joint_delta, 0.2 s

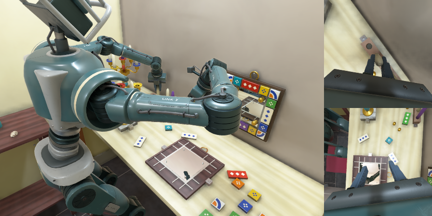R joints 103 63 -101 106 -61 78 -66, 417 -224 242, -12 41 -90, 96 26 0, 61. L joints 90 24 -115 63 82 -65 -94, 625 225 85, 24 20 -95, 65 -76 1, 18. Torso joints 407. Base. Camera -180 -712 707, 57 63 -53, 75 -66 1

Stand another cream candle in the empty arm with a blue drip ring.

L515507506513504485499494
